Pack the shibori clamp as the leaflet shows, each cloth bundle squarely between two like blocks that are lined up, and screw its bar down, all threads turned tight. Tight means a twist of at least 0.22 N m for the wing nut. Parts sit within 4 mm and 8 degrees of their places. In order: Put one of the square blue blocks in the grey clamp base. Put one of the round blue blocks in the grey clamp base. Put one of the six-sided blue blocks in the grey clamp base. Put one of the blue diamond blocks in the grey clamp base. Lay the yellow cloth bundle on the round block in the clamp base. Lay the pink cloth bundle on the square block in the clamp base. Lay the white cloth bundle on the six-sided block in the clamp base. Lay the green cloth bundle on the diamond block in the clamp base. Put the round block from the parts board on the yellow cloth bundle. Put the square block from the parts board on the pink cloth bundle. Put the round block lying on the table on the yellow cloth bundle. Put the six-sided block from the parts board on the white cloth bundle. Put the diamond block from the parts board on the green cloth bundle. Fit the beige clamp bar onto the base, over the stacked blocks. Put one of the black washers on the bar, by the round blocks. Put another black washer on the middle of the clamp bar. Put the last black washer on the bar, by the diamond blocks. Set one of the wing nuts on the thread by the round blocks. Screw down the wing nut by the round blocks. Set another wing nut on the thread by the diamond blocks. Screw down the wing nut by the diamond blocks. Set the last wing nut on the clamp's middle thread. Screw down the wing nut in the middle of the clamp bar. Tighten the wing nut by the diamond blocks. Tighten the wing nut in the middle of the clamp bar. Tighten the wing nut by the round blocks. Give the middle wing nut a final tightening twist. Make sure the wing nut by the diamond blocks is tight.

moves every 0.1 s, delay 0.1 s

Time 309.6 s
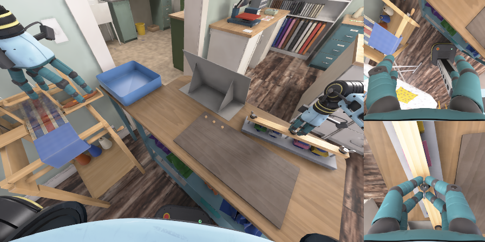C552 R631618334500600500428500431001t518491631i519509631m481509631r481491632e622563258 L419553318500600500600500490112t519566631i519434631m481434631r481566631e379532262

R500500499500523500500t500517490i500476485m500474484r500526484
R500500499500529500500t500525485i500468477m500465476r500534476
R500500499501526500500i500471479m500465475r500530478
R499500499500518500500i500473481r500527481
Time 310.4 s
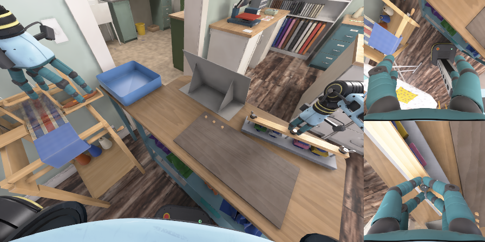C552 R631619334500600500409500458000t518490631i519503629m481510631r481496629e621563258 L419553318500600500600500490112t519566631i519434631m481434631r481566631e379532262

R499500499500509500500i500475482m500463474
R499499499500514500500
R499499499500514500500
hold
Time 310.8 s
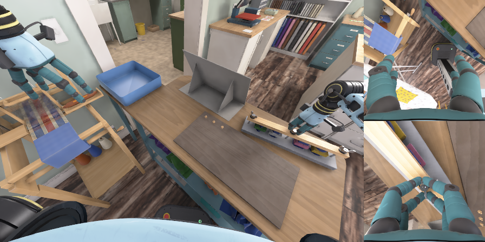C552 R631619334500600500407500464000t518489631i519503629m481510631r481496629e621563258 L419553318500600500600500490112t519566631i519434631m481434631r481566631e379532262

hold
Ri500476483m500463473r500525482
hold
hold
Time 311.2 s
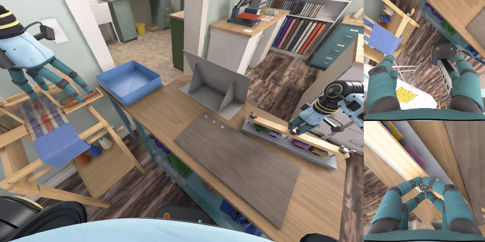C552 R631619334500600500405500468000t518489631i519503629m481510631r481497629e621563258 L419553318500600500600500490112t519566631i519434631m481434631r481566631e379532262

hold
hold
R499500499500508500500
R499500499500513500500
